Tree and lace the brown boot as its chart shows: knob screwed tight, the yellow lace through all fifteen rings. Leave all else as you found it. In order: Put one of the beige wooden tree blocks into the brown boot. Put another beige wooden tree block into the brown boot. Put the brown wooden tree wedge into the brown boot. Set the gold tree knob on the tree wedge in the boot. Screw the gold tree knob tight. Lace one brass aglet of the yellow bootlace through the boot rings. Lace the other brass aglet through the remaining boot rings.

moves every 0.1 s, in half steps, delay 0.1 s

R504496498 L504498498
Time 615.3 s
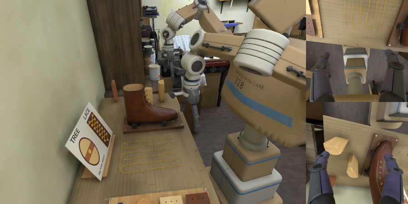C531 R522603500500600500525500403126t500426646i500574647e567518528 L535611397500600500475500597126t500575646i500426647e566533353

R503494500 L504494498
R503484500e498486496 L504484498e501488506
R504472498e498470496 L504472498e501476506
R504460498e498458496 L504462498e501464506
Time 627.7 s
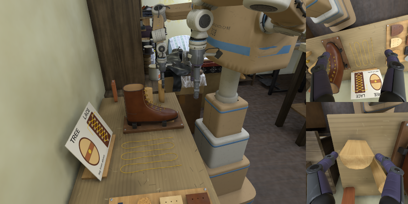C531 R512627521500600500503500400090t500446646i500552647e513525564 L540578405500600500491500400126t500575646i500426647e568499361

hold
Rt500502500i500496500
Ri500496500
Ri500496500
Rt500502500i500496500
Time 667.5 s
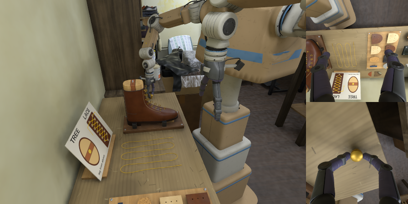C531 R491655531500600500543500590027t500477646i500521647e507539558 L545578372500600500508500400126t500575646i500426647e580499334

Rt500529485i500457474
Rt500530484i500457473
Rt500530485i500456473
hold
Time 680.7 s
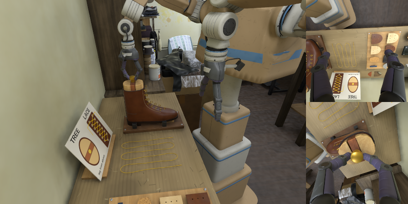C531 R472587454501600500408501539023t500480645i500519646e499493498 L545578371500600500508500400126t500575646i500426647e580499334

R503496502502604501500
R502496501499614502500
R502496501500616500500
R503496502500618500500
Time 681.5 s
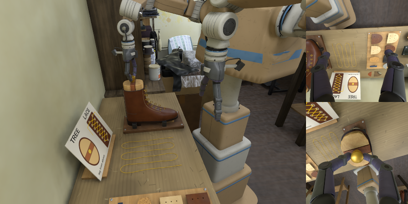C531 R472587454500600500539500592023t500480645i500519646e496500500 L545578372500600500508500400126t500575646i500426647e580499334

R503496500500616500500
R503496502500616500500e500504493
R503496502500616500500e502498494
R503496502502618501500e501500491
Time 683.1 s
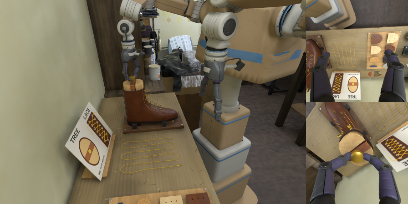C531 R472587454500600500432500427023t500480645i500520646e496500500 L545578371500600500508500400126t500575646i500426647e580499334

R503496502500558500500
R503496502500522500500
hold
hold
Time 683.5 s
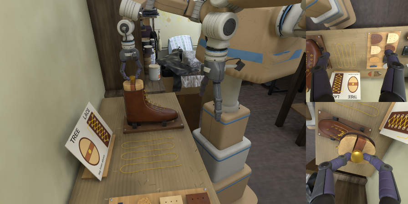C531 R472587454501600500406501465023t500480645i500520646e495501500 L545578371500600500508500400126t500575646i500426647e580499334

hold
hold
R502494501
hold
R504494501
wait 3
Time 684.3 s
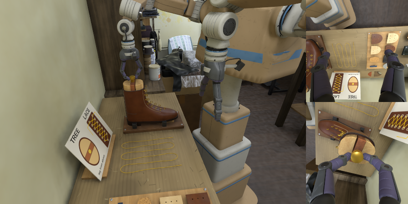C531 R472587454500600500406500465023t500480645i500520646e496501500 L545578372500600500508500400126t500575646i500426647e580499334

Rt500515494i500476490
Rt500500501i500499500
Rt500498500i500502500
Rt500496500i500504500
Rt500494499i500507499
Rt500493500i500507500
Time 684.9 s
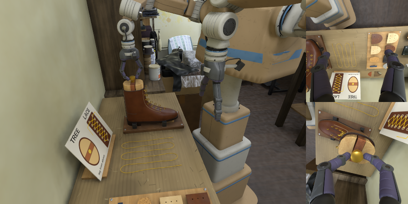C531 R473586454500600500406500465030t500476645i500523646e496501500 L545578372500600500508500400126t500575646i500426647e580499334

Rt500495500i500505500
Rt500498501
R503498502500478500500
R503498502500438500500
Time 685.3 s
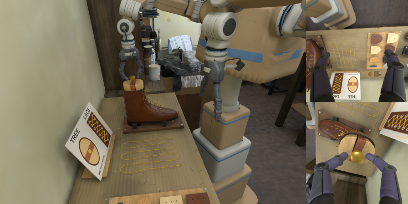C531 R472586454500600500407500463041t500471646i500528646e496501500 L545578371500600500508500400126t500575646i500426647e580499334

R503498502500406500500
R503498502500392500500e511480488
R503496502500386500500
R503496502500382500500
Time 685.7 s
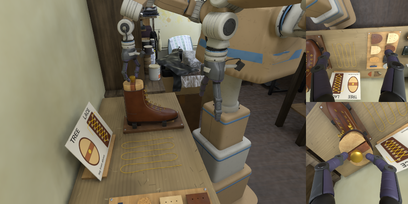C531 R473587454500600501453501412041t500471646i500528646e497498499 L545578372500600500508500400126t500575646i500426647e580499334

R502496504498384499500e502496494
R500498503498384499500e498506496
R502498501500384500500e499506494
R503498502500382500500
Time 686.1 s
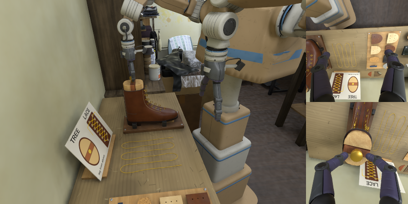C531 R472586454501600500537500407041t500471646i500528646e498495499 L545578371500600500508500400126t500575646i500426647e580499334

R503498502500382500500e502502494
R504498501500382500500e498510496
R503498502500386500500
R503498502500386500500e502498494
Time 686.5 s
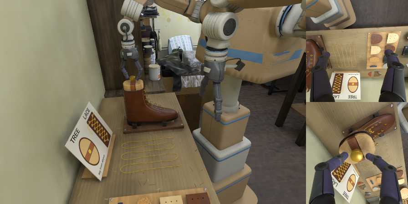C531 R473586454500600500595500470041t500471646i500528646e498496499 L545578371500600500508500400126t500575646i500426647e580499334

R503496502498384499500e500504497
R503498502498382499500e500504497
R503498502500382500500e501502496
R502496501499382502500e499504494
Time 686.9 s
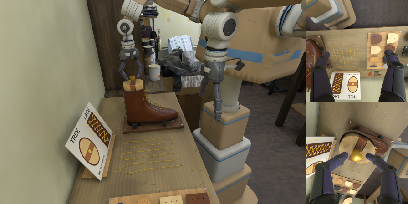C531 R473587454501600500584499554041t500471646i500528646e498495499 L545578371500600500508500400126t500575646i500426647e580499334

R502498501500384500500e499506494
R503498502500384500500
R503498502498382499500e501502496
R503496502498384499500e497510498
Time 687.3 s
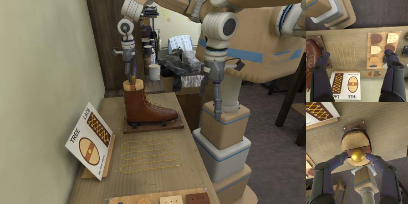C531 R472586454500600500512499599041t500471646i500528646e498495498 L545578371500600500508500400126t500575646i500426647e580499334

R503498502500384500500
R503498502500382500500e501502491
R502496501500386500500
R502498501498394499500
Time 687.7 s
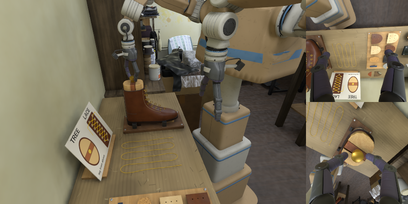C531 R473586454500600501433500574041t500471646i500528646e498495498 L545578371500600500508500400126t500575646i500426647e580499334

R503498502498420499500
R502496504499464502500
hold
R503498502500500500500
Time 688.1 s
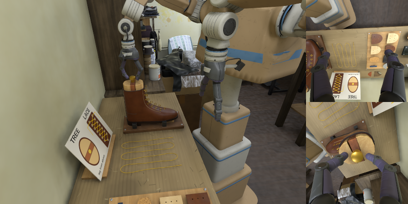C531 R472586454500600500407500536041t500471646i500528646e499493498 L545578371500600500508500400126t500575646i500426647e580499334

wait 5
R502498501
hold
hold
R503498502t500505500i500496501
hold
Rt500505500i500496500
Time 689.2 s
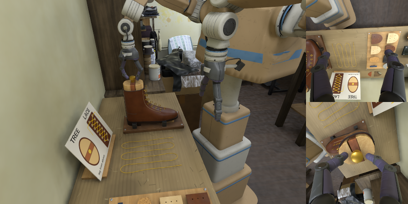C531 R472587454500600500407500536040t500472646i500528646e499493498 L545578371500600500508500400126t500575646i500426647e580499334

Rt500505500i500494500
Rt500505500i500494500
Rt500505500
Rt500501500i500498500
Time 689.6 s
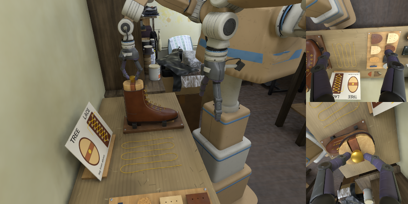C531 R472587454500600500407500536028t500478646i500522647e499493498 L545578371500600500508500400126t500575646i500426647e580499334

Rt500512495i500482493
Rt500524489i500466483
Rt500532483i500456473
R503498502500506500500
R503496502500540500500
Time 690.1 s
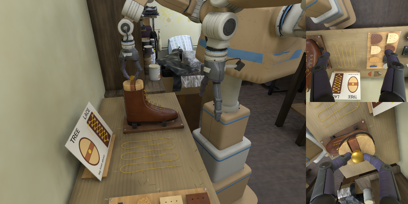C531 R472587454500600500407500537023t500481645i500520646e499493498 L545578371500600500508500400126t500575646i500426647e580499334

R503496502500580500500
R503496502500604500500
R503496502500614500500
R503496502500616500500
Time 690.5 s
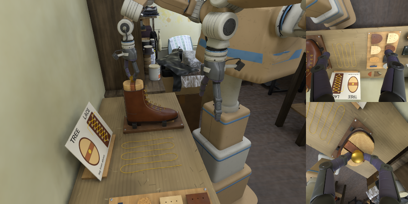C531 R472587454501600500444500583023t500481645i500520646e498496499 L545578371500600500508500400126t500575646i500426647e580499334

R503496502502616501500
R503496502502616501500e496514495
R504498501500616500500
R504496501500616500500e500504493
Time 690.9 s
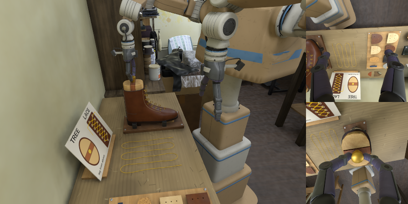C531 R472587454500600500528500596023t500481645i500520646e496500500 L545578372500600500508500400126t500575646i500426647e580499334

R503496502500618500500e504494491
R503496502502618501500
R504496501502616501500e501502491
R504496501500614500500e503498492
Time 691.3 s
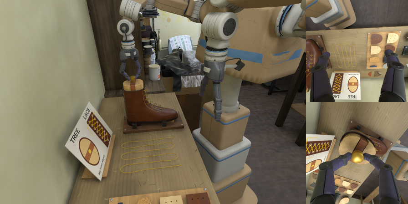C531 R472587454500600500592500539023t500481645i500520646e496500500 L545578372500600500508500400126t500575646i500426647e580499334

R503496502500614500500e501502496
R503496502500618500500e500502493
R503496500500618500500
R503496500500618500500e500504493
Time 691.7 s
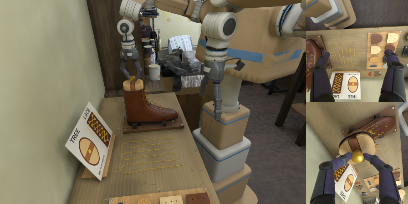C531 R472587454500600500590500456023t500481645i500520646e496500500 L545578372500600500508500400126t500575646i500426647e580499334

R503496502500618500500e503496492
R503496502502616501500
R502496501500616500500e501502491
R500496503500618500500e503496492
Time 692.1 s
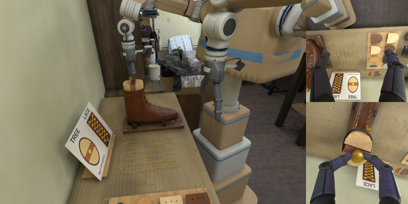C531 R473587454500600500522500403023t500481645i500520646e496500500 L545578371500600500508500400126t500575646i500426647e580499334

R500496503500616500500e501500496
R502496501500618500500e501502496
R502496501500614500500
R502496504502610501500e501502496
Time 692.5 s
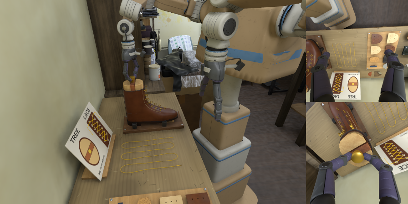C531 R473587453501600500440501420023t500481645i500520646e496500500 L545578371500600500508500400126t500575646i500426647e580499334

R502496504502596501500
R502496504500558500500
hold
R503496502499502502500
